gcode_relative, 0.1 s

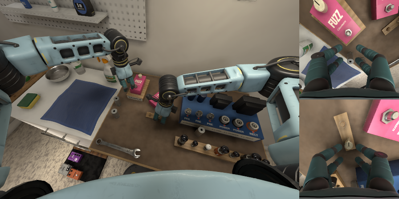R 364 -93 36, -1 -1 -100, 81 -58 0, 31, tips 19 -23 131, 19 24 131, -19 23 131, -19 -24 131. L 513 75 121, 0 0 -100, -92 -39 0, 31, tips 19 24 131, 19 -23 131, -19 -24 131, -19 24 131. Base. Camera 126 -6 549, 56 -5 -83, -9 -100 0

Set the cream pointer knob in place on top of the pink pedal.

T1 G91 G1 X0.7 Y-0.2 Z-1.2 A0.0 B0.0 C0.0 S31.3
